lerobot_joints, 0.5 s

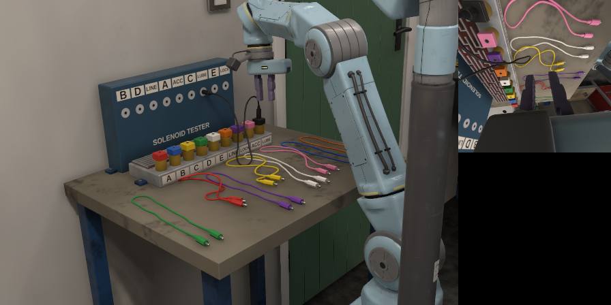R joints 7 22 -15 69 -34 121 15, 526 -124 166, -12 9 -99, -97 -23 10, 21. Torso joints 296. Camera -374 836 504, 69 -64 -34, -70 -72 -5
{"j1.pos": 6.9, "j2.pos": 22.0, "j3.pos": -14.5, "j4.pos": 68.9, "j5.pos": -33.8, "j6.pos": 121.4, "j7.pos": 15.2, "grip.pos": 29, "t1.pos": 295.6}

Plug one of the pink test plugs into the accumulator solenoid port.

{"j1.pos": 12.9, "j2.pos": 23.5, "j3.pos": -4.7, "j4.pos": 79.5, "j5.pos": -55.4, "j6.pos": 138.9, "j7.pos": -40.0, "grip.pos": 29, "t1.pos": 295.5}
